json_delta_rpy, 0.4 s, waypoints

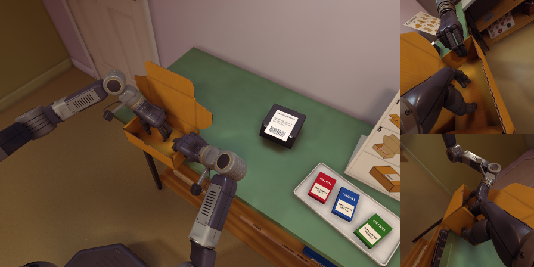R 560 -115 859, 20 42 -89, -2 91 42, 12, tips 16 37 123, 23 64 124, 7 64 124, -10 43 57, -22 42 51. L 577 25 838, 3 0 -100, -23 97 -1, 49, tips 15 -15 125, 24 -81 126, 6 -76 125, -10 -40 66, -21 -39 59. Base. Camera 224 -457 1598, 47 37 -80, 59 -81 -3

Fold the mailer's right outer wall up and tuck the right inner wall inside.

{"right": {"position": {"x": 1.8, "y": 0.8, "z": -0.7}, "rotation": {"roll": 3.0, "pitch": 0.3, "yaw": 0.0}, "grip": 0.00, "thumb": {"thumb_x": 4.3, "thumb_y": 32.1, "thumb_z": -16.6}, "index": {"index_x": -1.1, "index_y": -14.4, "index_z": -5.4}, "middle": {"middle_x": -1.1, "middle_y": -14.3, "middle_z": -6.9}, "ring": {"ring_x": 0.0, "ring_y": 0.0, "ring_z": -1.0}, "little": {"little_x": 0.3, "little_y": 0.1, "little_z": -0.2}}, "left": {"position": {"x": 0.2, "y": 1.2, "z": -13.6}, "rotation": {"roll": 1.6, "pitch": 0.3, "yaw": 0.0}, "grip": 0.52, "thumb": {"thumb_x": -0.1, "thumb_y": -1.6, "thumb_z": -0.1}, "index": {"index_x": 0.0, "index_y": -3.7, "index_z": 0.0}, "middle": {"middle_x": 0.0, "middle_y": 0.1, "middle_z": 0.0}, "ring": {"ring_x": -0.1, "ring_y": -0.5, "ring_z": -0.3}, "little": {"little_x": 0.3, "little_y": 0.0, "little_z": 0.1}}, "base": {"forward": -0.1, "left": 0.0, "turn_left": 0.0}}
